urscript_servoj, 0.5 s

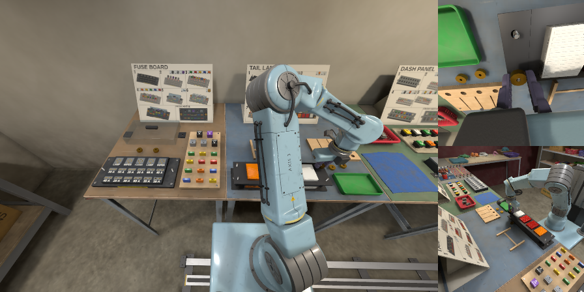R joints -21 44 -85 124 30 75 61, 365 -229 72, 0 1 -100, -12 99 1, 23. Torso joints 430. Base. Camera 18 186 575, 66 1 -76, 2 -100 0
servoj([-0.3751, 0.7686, -1.4781, 2.1698, 0.5289, 1.3023, 1.0714])
rq_move(173)
set_torso([0.430])
set_base([0.000, 0.000, 0.0000])

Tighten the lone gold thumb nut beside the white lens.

servoj([-0.3792, 1.0373, -1.7054, 2.2068, 0.5753, 1.6398, 1.8176])
rq_move(205)
